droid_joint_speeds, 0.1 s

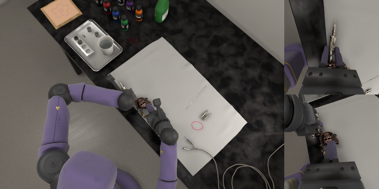R joints 54 -2 -44 78 -123 59 -31, 444 157 56, 23 82 -53, 96 -27 1, 0. L joints 89 58 -94 108 54 -86 -46, 419 269 21, 28 36 -89, 95 -21 22, 16. Torso joints 232. Camera 222 -39 1034, 23 25 -94, 75 -67 1

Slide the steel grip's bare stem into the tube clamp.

[0.00, 0.00, 0.00, 0.00, 0.00, 0.00, 0.00, 1.00, 0.00, -0.02, 0.01, 0.06, 0.00, -0.05, 0.06, 1.00, 0.000]
